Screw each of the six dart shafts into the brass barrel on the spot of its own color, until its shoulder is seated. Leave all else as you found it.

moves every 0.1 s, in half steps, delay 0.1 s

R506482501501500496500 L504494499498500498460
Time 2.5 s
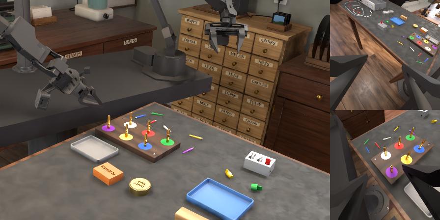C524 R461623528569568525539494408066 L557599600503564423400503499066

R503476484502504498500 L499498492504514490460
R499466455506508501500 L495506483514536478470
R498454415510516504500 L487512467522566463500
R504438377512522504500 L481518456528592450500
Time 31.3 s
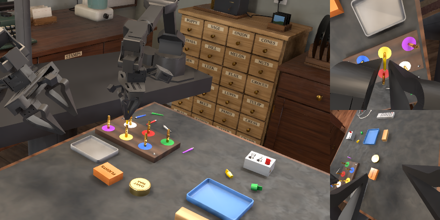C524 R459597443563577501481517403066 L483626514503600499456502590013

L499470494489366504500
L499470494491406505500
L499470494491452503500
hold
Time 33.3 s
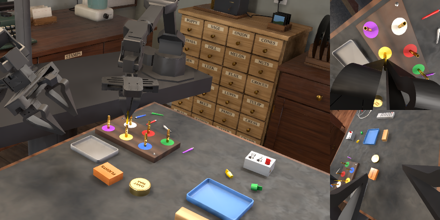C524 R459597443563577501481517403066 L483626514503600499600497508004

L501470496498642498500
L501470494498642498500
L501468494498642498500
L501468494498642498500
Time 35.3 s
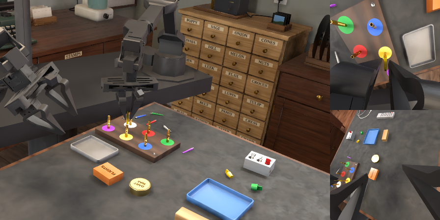C524 R459597443563577501481517403066 L483626514503600500411502455013

L499470492489360504500
L499472492489358504500
L499472492489358504500
L499472492489358504500
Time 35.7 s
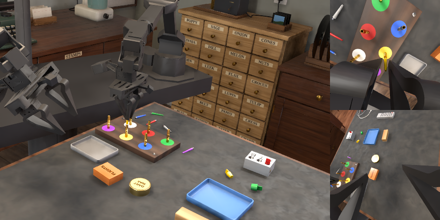C524 R459597443563577501481517403066 L483626514503600500475500403013

L500470490489358504500
L499470492489358504500
L499470492489358504500
L499470492489358504500
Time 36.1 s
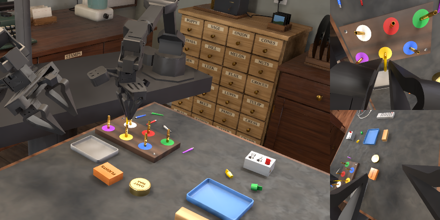C524 R459597443563577501481517403066 L483626514503600499557498418013

L499470494489358504500
L499470494489358504500
L499470494489360504500
L499470494489360504500
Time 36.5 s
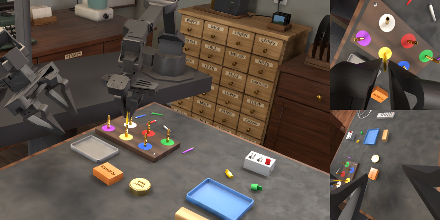C524 R459597443563577501481517403066 L483626514503600499599497489013

L499470494489358504500
L499470494489358504500
L499470492489358504500
L499470492489360504500
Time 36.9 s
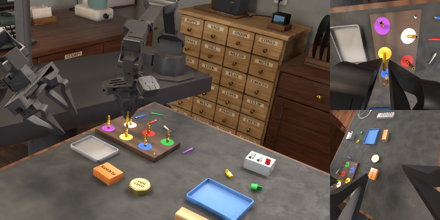C524 R459597443563577501481517403066 L483626514503600499574498568013

L499470492489358504500
L499470492489358504500
L499470492489358504500
L499470492489358504500
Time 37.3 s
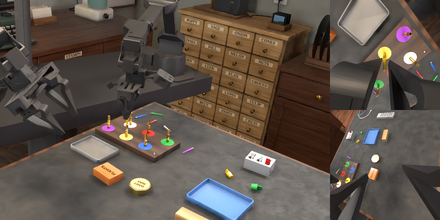C524 R459597443563577501481517403066 L483626514503600499498501600013

L499470494489358504500
L499472494489358504500
L499472494489366504500
L499472494491406503500
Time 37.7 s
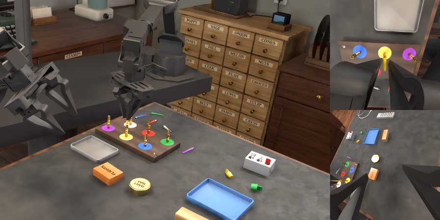C524 R459597443563577501481517403066 L483626514503600499423503564013

L499470494491452503500
hold
hold
L499470494494546501487
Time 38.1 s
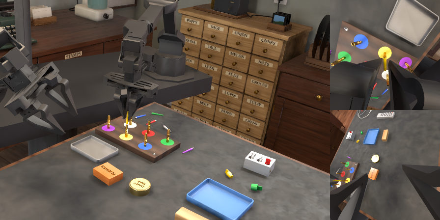C524 R459597443563577501481517403066 L483626514503600499408503538013

L499470492496594499500
L499470492496630499500
L497470491498638500500
L499470492498640500500
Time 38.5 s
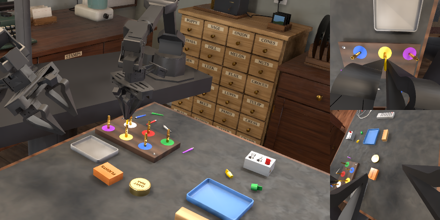C524 R459597443563577501481517403066 L483626514503600499440502580004

L499470494498642500500
L499470494498642500500
L497470493498642498500
L497470493498640498500
